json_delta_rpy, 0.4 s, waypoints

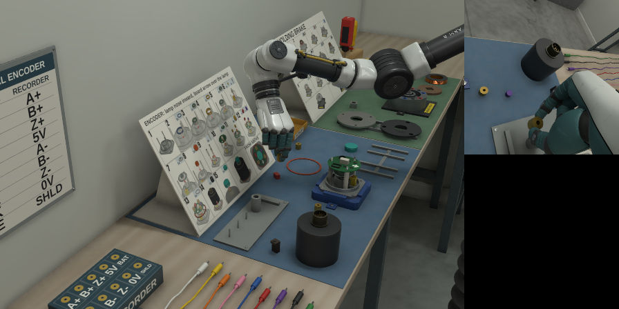R 538 -381 145, 0 -1 -100, 17 99 -1, 4, tips 15 33 124, 16 60 125, 6 45 63, -10 43 56, -22 42 51. Base. Camera 1233 671 797, -42 -78 -46, -88 47 0

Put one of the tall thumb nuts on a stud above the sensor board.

{"arm": {"position": {"x": -6.5, "y": 2.9, "z": 4.0}, "rotation": {"roll": -0.1, "pitch": -0.2, "yaw": 0.0}, "grip": 0.00, "thumb": {"thumb_x": 1.1, "thumb_y": 12.3, "thumb_z": -4.3}, "index": {"index_x": 1.9, "index_y": -11.7, "index_z": -4.1}, "middle": {"middle_x": 0.0, "middle_y": 0.0, "middle_z": -0.1}, "ring": {"ring_x": -0.1, "ring_y": 0.2, "ring_z": -0.2}, "little": {"little_x": 0.4, "little_y": 0.0, "little_z": 0.1}}, "base": {"forward": -81.7, "left": 49.5, "turn_left": -5.2}}
